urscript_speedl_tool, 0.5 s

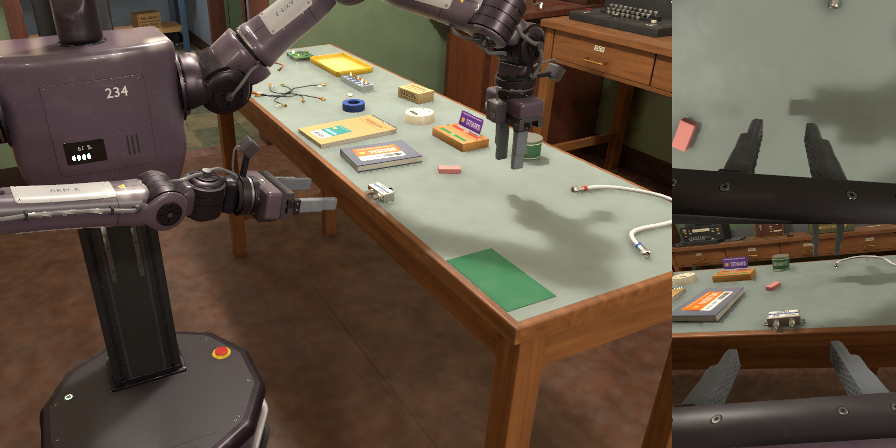R -46 470 1001, 85 22 48, 49 0 -87, 87. L 308 437 1069, 4 100 2, 33 0 -94, 40. Camera 1312, -1 47 88, 100 2 0

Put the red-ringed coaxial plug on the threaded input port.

speedl(in_tool([0.003, -0.002, 0.140, 0.00, 0.00, 0.00]), a=5) # right
rq_move(53) # right
speedl(in_tool([0.196, 0.066, 0.022, 0.00, 0.04, 0.13]), a=5) # left
rq_move(176) # left
